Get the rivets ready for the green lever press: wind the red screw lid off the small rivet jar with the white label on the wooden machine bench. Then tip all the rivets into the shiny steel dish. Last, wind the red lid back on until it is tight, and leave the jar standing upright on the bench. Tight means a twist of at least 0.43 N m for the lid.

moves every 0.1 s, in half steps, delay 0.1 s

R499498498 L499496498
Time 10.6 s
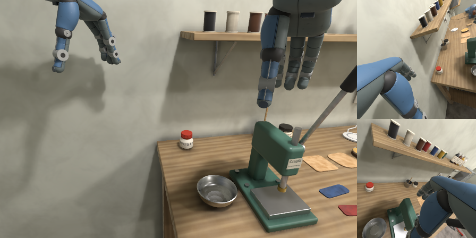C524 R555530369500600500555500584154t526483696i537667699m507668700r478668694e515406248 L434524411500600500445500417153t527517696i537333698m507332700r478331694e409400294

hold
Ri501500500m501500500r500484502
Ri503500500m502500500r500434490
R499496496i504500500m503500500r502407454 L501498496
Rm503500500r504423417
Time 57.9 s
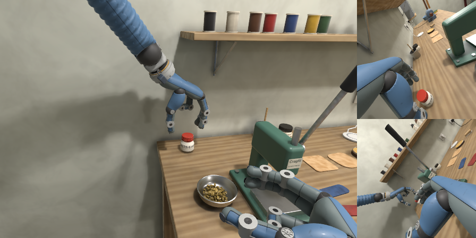C524 R534573330417502556556504583104t526510698i542640700m511640700r481564606e589529169 L507586440497600507411501455100t527488698i542363700m511362699r482435607e427451357

L391454446
L410464455
L439480470
hold
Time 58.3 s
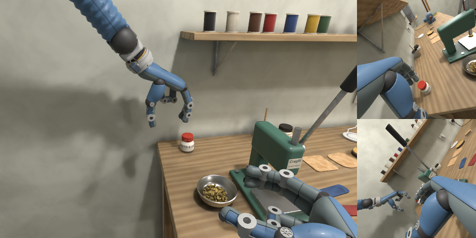C524 R534573330417503556556504582104t526510698i542640700m511640700r481564606e589529169 L491577432498600508411502454100t527488698i542363700m511362699r482435607e406435359

hold
hold
L496498499
hold
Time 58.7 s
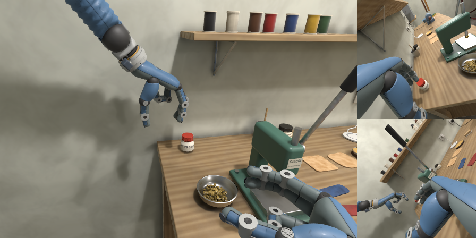C524 R535573330418503556557504582104t526510698i542640700m511640700r481564606e589529169 L487577430498600506411501455100t527488698i542363700m511362699r482435607e404433358

hold
hold
hold
L496498499
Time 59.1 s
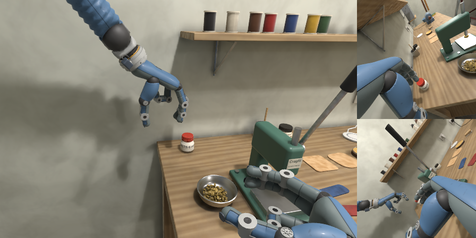C524 R534573330417503556556504582104t526510698i542640700m511640700r481564606e589529169 L487576430497600506411500455100t527488698i542363700m511362699r482435607e405433358

hold
hold
hold
hold
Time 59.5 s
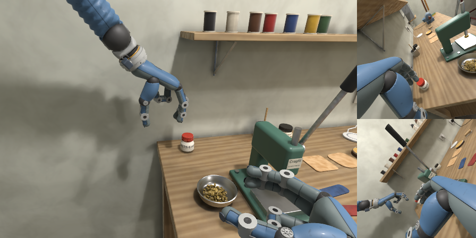C524 R534573330417503556556504582104t526510698i542640700m511640700r481564606e589529169 L487576430497600506411500455100t527488698i542363700m511362699r482435607e405433357

hold
hold
hold
hold
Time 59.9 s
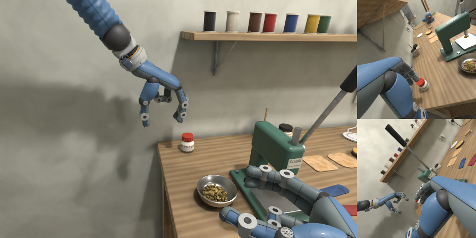C524 R534573330417503556556504582104t526510698i542640700m511640700r481564606e589529169 L487576430497600506411500455100t527488698i542363700m511362699r482435607e405433357

done
